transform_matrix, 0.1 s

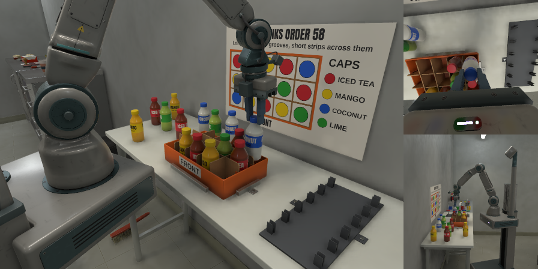R 429 -281 190, 11 -4 -99, -33 -94 0, 28. Base. Camera -226 -519 434, 77 50 -39, 53 -85 -2
matrix: 0.937 -0.332 0.108 0.429 -0.329 -0.943 -0.040 -0.281 0.115 0.002 -0.993 0.190; gripper: 0.028
base: 0.000 0.000 0.000

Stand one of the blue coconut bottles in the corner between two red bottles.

matrix: 0.937 -0.332 0.110 0.429 -0.329 -0.943 -0.041 -0.281 0.117 0.003 -0.993 0.158; gripper: 0.024
